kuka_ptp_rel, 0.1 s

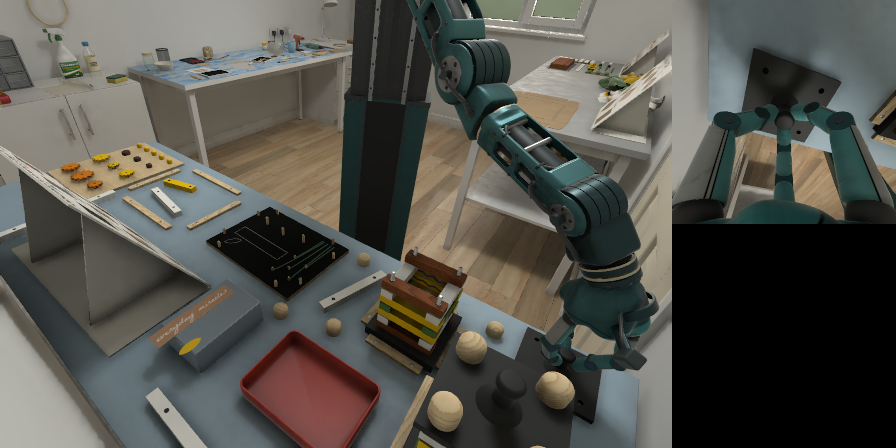R joints -37 42 32 19 -37 151, 514 360 46, 0 0 -100, -58 -82 0, 18, tips 0 -17 153, 16 9 153, -15 9 152. Torso joints 798. Base. Camera 900 75 501, -80 -16 -58, -23 97 3

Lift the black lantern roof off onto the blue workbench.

PTP_REL {A1 0.00, A2 0.06, A3 -0.15, A4 0.04, A5 0.09, A6 -0.04}
GRIP(21.9)
SET_thumb({thumb_x 0.0, thumb_y -1.1, thumb_z -0.4})
SET_index({index_x 1.1, index_y 0.3, index_z -0.3})
SET_middle({middle_x -1.0, middle_y 0.3, middle_z -0.3})
